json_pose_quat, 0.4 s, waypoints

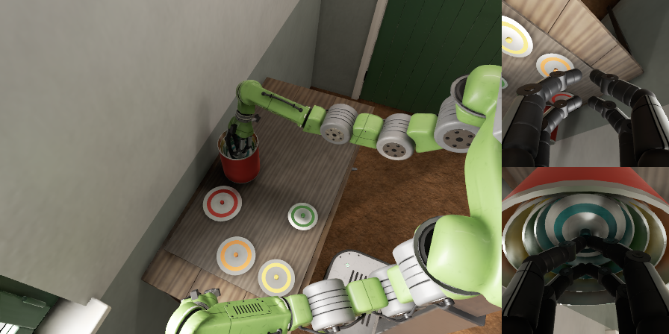R 710 -105 153, 12 35 -93, -95 32 0, 0, tips 18 -6 146, 18 10 147, -18 5 146, -18 -5 145. L 520 421 245, 25 -28 -93, 75 67 0, 8, tips 18 12 146, 18 -12 147, -18 -11 146, -18 11 146. Base. Camera 281 491 1167, 29 -46 -84, -90 -44 -6
{"right": {"position": [0.710, -0.105, 0.153], "rotation": [0.155, -0.572, 0.798, 0.110], "gripper": 0.000, "thumb": [0.018, -0.006, 0.146], "index": [0.018, 0.010, 0.147], "middle": [-0.018, 0.005, 0.146], "ring": [-0.018, -0.005, 0.145]}, "left": {"position": [0.520, 0.421, 0.245], "rotation": [0.173, 0.401, 0.896, -0.079], "gripper": 0.008, "thumb": [0.018, 0.012, 0.146], "index": [0.018, -0.012, 0.147], "middle": [-0.018, -0.011, 0.146], "ring": [-0.018, 0.011, 0.146]}, "base": [0.000, 0.000, 0.000]}

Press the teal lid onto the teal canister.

{"right": {"position": [0.710, -0.104, 0.153], "rotation": [0.154, -0.572, 0.798, 0.111], "gripper": 0.007, "thumb": [0.018, -0.013, 0.146], "index": [0.018, 0.013, 0.146], "middle": [-0.018, 0.012, 0.147], "ring": [-0.018, -0.012, 0.147]}, "left": {"position": [0.521, 0.421, 0.244], "thumb": [0.018, 0.012, 0.147], "middle": [-0.018, -0.012, 0.146], "ring": [-0.018, 0.012, 0.146]}}
